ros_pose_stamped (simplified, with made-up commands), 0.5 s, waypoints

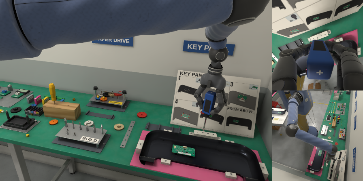R 769 -732 170, -1 -2 -100, -34 -94 2, 36, tips 0 -28 176, 15 30 178, -15 30 178. Base. Camera -143 -681 680, 84 29 -45, 33 -94 2
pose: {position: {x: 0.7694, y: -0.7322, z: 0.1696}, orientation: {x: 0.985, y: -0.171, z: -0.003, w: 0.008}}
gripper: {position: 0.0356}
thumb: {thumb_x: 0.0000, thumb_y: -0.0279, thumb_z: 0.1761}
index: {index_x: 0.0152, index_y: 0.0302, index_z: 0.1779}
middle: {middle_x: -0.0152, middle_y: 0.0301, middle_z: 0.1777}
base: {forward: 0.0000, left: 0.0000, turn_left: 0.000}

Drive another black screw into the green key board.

pose: {position: {x: 0.7692, y: -0.7321, z: 0.1648}, orientation: {x: 0.985, y: -0.171, z: -0.003, w: 0.008}}
gripper: {position: 0.0207}
thumb: {thumb_x: 0.0000, thumb_y: -0.0008, thumb_z: 0.1651}
index: {index_x: 0.0152, index_y: 0.0073, index_z: 0.1700}
middle: {middle_x: -0.0152, middle_y: 0.0079, middle_z: 0.1710}
